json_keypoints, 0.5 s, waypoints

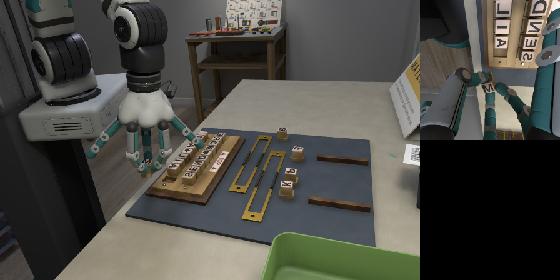R 325 -268 88, -12 -5 -99, 32 -95 1, 20, tips 0 -17 146, 110 -36 132, 10 14 146, -11 16 147, -109 -35 133. Base. Camera 523 -822 408, -12 89 -45, 99 8 -10
{"arm": {"points": [339.3, -262.7, 206.6, 318.7, -249.0, 87.5, 331.5, -287.3, 87.7], "thumb": [0.0, -17.3, 146.5], "index": [110.0, -35.8, 131.8], "middle": [10.2, 14.0, 146.1], "ring": [-11.5, 16.3, 146.7], "little": [-108.7, -35.1, 132.9]}, "base": [0.0, 0.0, 0.000]}

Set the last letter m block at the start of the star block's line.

{"arm": {"points": [356.9, -266.4, 205.3, 351.6, -240.7, 86.6, 326.9, -270.1, 87.6], "thumb": [0.0, -15.9, 145.8], "index": [110.4, -35.5, 131.5], "middle": [10.0, 14.0, 146.1], "ring": [-10.7, 14.8, 146.1], "little": [-108.6, -35.2, 132.5]}}
